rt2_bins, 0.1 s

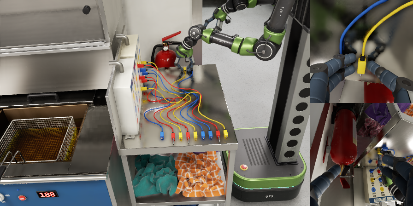R 345 -209 143, 62 29 -73, -42 91 0, 71, tips 0 -45 145, 12 44 147, -12 44 147. L 493 -32 18, -2 -16 -99, 100 3 -3, 19, tips 0 19 145, 12 -18 146, -12 -17 147. Base. Camera 580 1410 878, 6 -80 -60, -100 0 -9

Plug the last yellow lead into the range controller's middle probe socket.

0 128 128 128 128 128 128 110 128 128 128 128 128 128 128 128 128 128 128 128 128 128 128 227 128 125 128 128 132 128 128 132 128 128 128 128
